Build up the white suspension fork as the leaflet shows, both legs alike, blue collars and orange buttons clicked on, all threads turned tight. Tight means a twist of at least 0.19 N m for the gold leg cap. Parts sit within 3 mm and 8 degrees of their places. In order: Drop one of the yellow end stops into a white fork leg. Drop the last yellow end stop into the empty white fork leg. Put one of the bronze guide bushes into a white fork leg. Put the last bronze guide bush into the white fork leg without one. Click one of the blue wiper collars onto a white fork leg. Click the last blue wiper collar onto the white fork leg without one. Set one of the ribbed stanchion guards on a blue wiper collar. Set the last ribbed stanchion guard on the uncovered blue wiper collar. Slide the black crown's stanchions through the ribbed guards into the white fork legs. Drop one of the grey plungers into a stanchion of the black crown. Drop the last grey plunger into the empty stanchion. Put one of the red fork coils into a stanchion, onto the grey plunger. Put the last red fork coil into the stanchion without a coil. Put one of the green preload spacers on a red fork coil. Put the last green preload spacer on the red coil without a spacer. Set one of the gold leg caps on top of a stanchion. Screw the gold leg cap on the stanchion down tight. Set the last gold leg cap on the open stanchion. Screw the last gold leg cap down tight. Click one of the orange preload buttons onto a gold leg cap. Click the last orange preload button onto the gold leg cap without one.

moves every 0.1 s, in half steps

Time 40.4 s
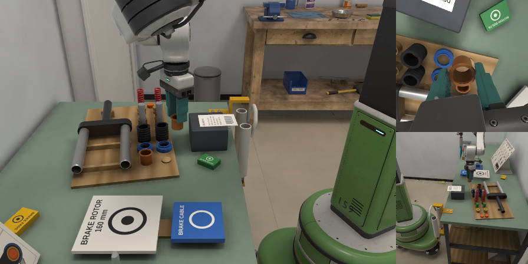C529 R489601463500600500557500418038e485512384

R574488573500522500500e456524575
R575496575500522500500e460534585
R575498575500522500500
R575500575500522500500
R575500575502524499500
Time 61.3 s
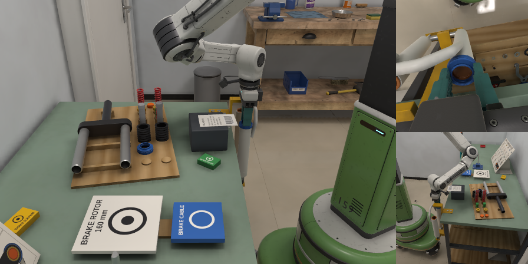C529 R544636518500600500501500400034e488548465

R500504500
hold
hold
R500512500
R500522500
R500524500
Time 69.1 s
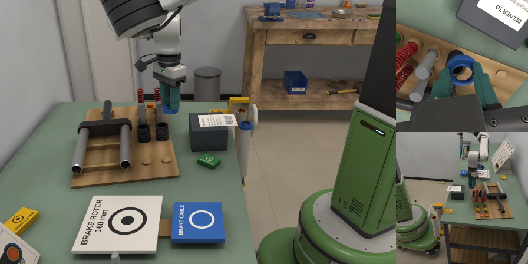C529 R483604486500600500567500426033e474518406

R581500581500526500500e476516595
R579500582500528500500e481520601
R579498582500528500500e488522603
R581500581502526499500e495522605
R581500581502526499500
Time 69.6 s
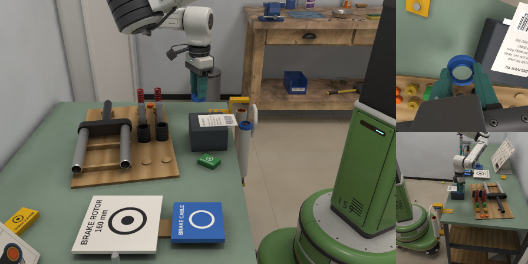C529 R504604508500600500547500412033e470523433

R578500581500526500500
R578498581500526500500
R579498582500526500500
R581500581500528500500e530508614
R579504579502528499500e537506610
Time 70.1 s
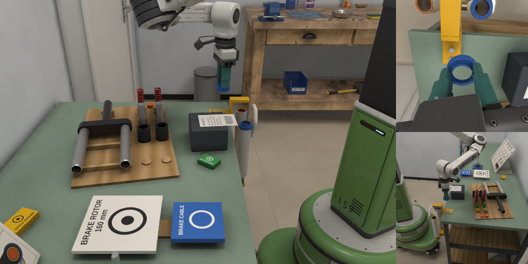C529 R525604530500600499523500403033e475528463

R578510581503526500500e544508602
R574528576503524500500
R567548569500522500500
R551574553500518500500
R537590537502512499500
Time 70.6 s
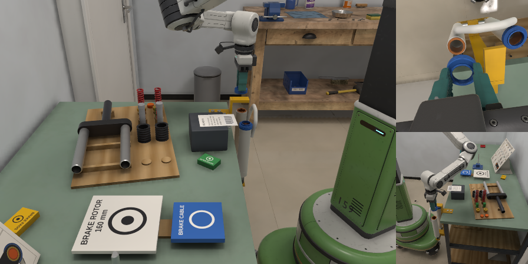C529 R542617548500600499503499400033e489534487

R519590518503506500500e540538516
R505576506e529530506
R498544501
R499516498
R497500500500500500500
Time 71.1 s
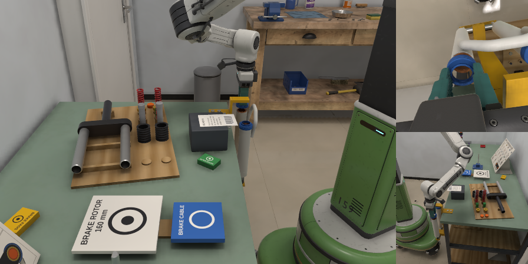C529 R544630549500600500502500400033e496541489

hold
hold
R500514500
R500530500
R500532500
R500524500
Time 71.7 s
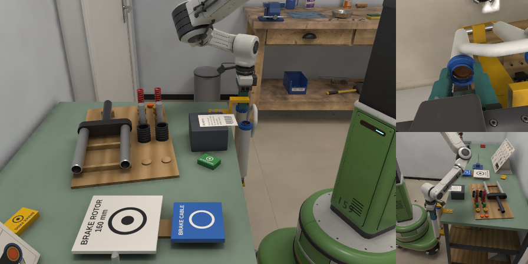C529 R544634549500600500502500400033e498543489

R500514500
hold
hold
R500512500
R500522500
R500524500
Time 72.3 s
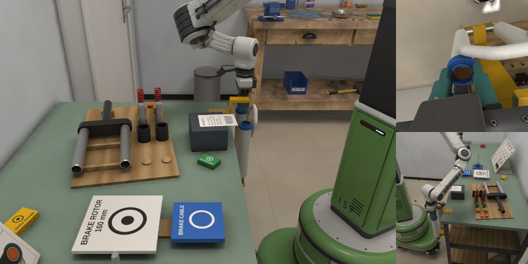C529 R544636549500600500502500400033e499544489

R500520500
R500508500
R500498500
R500494500
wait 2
R500494500500500500510
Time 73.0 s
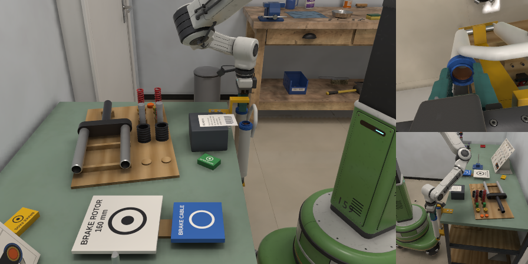C529 R544636549500600500502500400033e499544488

R500494500500500500509
hold
hold
hold
hold
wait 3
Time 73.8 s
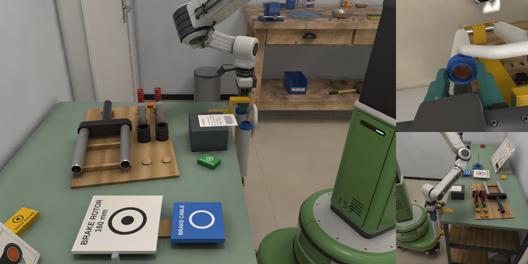C529 R544636549500600500502500400042e498544488

R500468500e485480505
R500432500
R498404501
R499394498
R493388495500498500500e463448500
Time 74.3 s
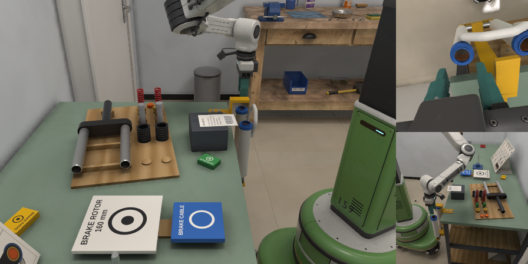C529 R544617549500600500502500400042e492535489

R484390488500494500508e461446494
R469398474497490500500e455450478
R454410463497484500500e451458458
R437430449499480498500e446466435
R424448439500476500500e446472417
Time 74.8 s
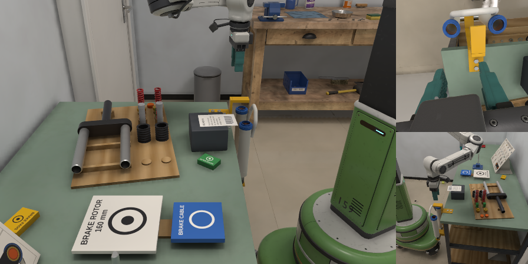C529 R534592541500600500513500401050e479523480

R415470433500472500500e452482404
R414486431497472500500e458486399
R413494430497472500500
R413498430500472500500
R413500427500470500500
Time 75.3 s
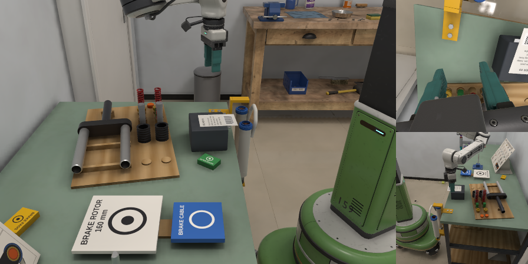C529 R511588523500600501538500407050e469520452

R412500428498470501500
R413500430498472501500e494484399
R413500430500472500500e500480402
R413500430500472500500
R413500430499472498500
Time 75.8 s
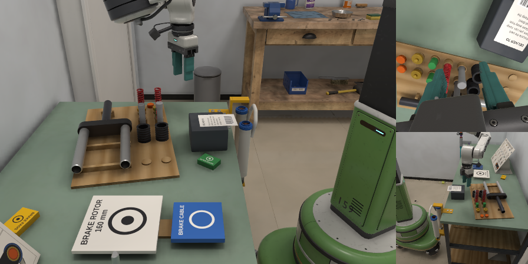C529 R488588503500600500561500421050e468517424

R411502431500472500500
R411508431500472500500
R418526433498472501500e520498438
R426548439498476501500
R441574453500482500500
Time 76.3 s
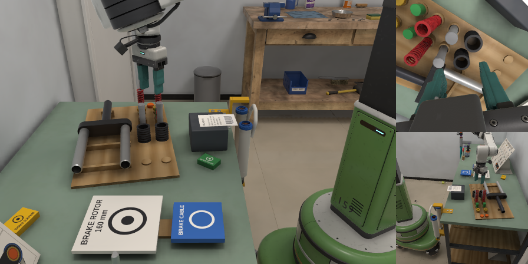C529 R465594486500600500579500438050e474517405

R461590467500486500500
R480590483
R492576494
R500544500e505518509
hold
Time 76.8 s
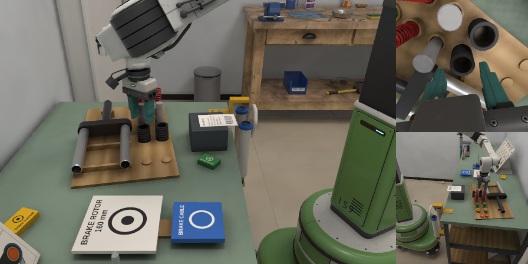C529 R460613481501600500583499443050e478527405

R500498500
hold
R500502500
R500520500
R500542500
R501550502
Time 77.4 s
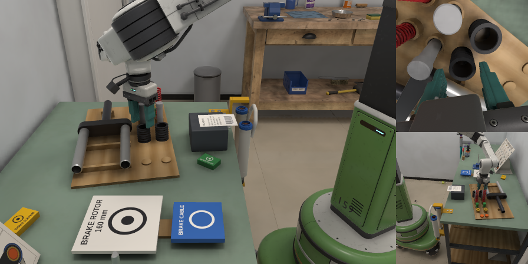C529 R459618481500600500582500443050e479529406

R501546502
R500528500
hold
hold
R500498500500498500480
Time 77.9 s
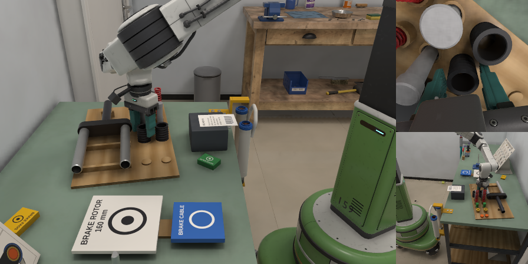C529 R460625481500600500583500444050e480533408

hold
R500500500500500500500
hold
hold
hold
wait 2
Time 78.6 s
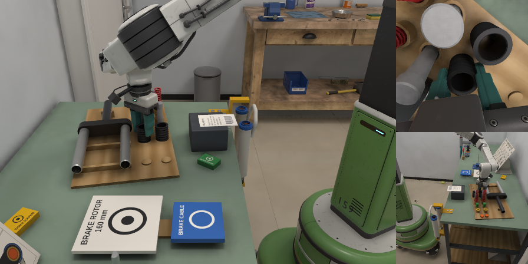C529 R460625481500600500583500444038e480533408

R500468500
R501436502e485464486
R503410503e481450482
R511402504e483448483
R528404510500502500500e485454489
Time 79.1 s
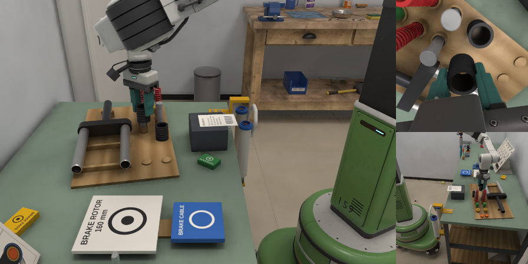C529 R460608481500600500583500444038e477524404

R550418521e486464499
R573444532499504498500e486482515
R589470539499506498500e488500529
R595488542500506500500e490514540
R598498542500506500500e491520548
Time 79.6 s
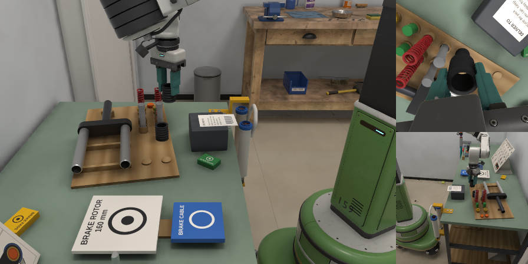C529 R482594491499600500580500440038e474520409

R599500544499506498500e491526553
R598500542499506498500e493528562
R598500542500506500500e495528568
R598500542502506499500e499528575
R598500542502506499500
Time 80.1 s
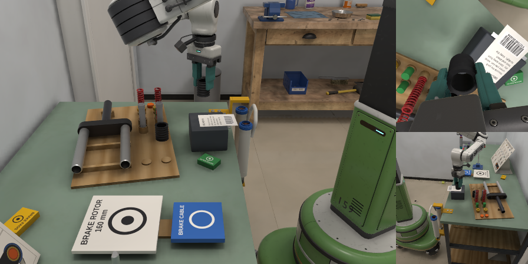C529 R506595501500600500577500436038e472527426

R598500542500506500500
R598498542500506500500
R598500542500506500500
R595512542500504500500
R591526540500504500500
